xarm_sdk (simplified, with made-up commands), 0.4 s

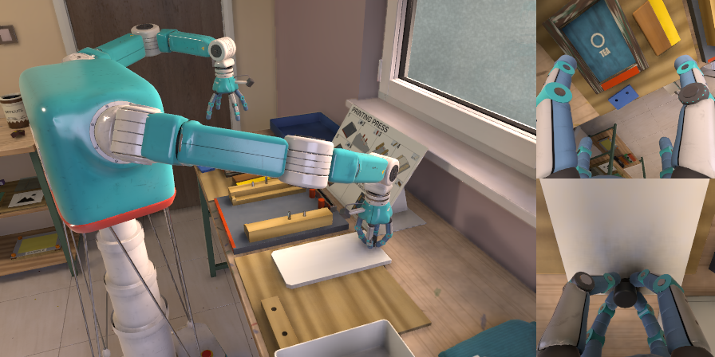R 548 -423 36, 0 0 -100, 87 49 0, 21, tips 0 -17 123, 16 0 124, 0 17 123, -16 0 124. L 471 211 236, 0 0 -100, 0 -100 0, 126, tips 0 73 123, 73 0 123, 0 -73 123, -73 0 123. Base. Camera -134 -1009 703, 46 75 -48, 84 -54 -3
right.set_servo_cartesian([548.1, -422.7, 36.0, -179.9, -0.1, 119.6])
right.set_gripper_position(142)
right.move_thumb(0.0, -17.1, 123.0)
right.move_index(15.7, 0.0, 123.8)
right.move_middle(0.0, 17.4, 123.1)
right.move_ring(-15.9, 0.0, 123.7)
left.set_servo_cartesian([470.6, 210.6, 235.6, -180.0, 0.1, 0.0])
left.set_gripper_position(850)
left.move_thumb(0.0, 72.7, 123.1)
left.move_index(72.8, 0.0, 123.1)
left.move_middle(0.0, -72.8, 123.1)
left.move_ring(-72.8, 0.0, 123.1)
base.move(0.0, 0.0, 0.0)

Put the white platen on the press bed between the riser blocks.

right.set_servo_cartesian([547.7, -422.6, 51.2, -178.6, -1.5, 119.6])
right.set_gripper_position(0)
right.move_thumb(0.0, -3.4, 116.5)
right.move_index(-4.6, 0.0, 112.2)
right.move_middle(0.0, -1.2, 113.1)
right.move_ring(4.4, 0.0, 112.2)
left.set_servo_cartesian([470.5, 210.6, 235.6, -180.0, 0.0, 0.1])
base.move(0.1, 0.0, 0.0)
